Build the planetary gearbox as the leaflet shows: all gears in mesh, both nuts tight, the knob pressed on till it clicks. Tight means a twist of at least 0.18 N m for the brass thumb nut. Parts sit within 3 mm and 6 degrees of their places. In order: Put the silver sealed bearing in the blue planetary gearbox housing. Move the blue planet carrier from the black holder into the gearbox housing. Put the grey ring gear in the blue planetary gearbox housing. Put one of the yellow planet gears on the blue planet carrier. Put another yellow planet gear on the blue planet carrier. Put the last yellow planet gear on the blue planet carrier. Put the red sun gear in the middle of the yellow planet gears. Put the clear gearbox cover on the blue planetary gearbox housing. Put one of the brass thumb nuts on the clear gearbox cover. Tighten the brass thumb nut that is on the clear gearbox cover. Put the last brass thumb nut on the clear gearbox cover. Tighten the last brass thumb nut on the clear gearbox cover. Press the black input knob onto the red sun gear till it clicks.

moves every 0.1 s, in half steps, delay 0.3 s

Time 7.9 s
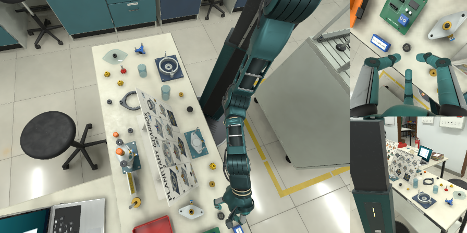C567 R562674229496593462461533586041t500471652i525514652m475514652e571640329

hold
hold
hold
hold
hold
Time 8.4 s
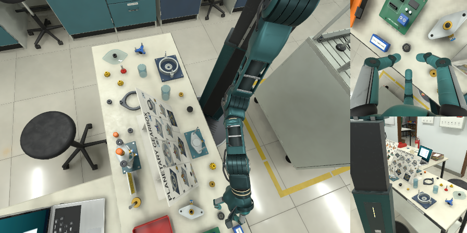C567 R562674229496593462461533586041t500471652i525514652m475514652e571640329

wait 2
R499506494502500500500
R498510488506502499500
R499516482512504498500
R498522476518504497500
R498528472525506494500
R497530468529508493500
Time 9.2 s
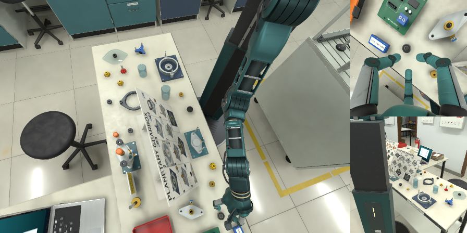C567 R561676227496594466462530588041t500471652i525514652m475514652e570639325

R499532468532508495500
R497536470532508495500
R498540476526506496500
R499544484516506497500
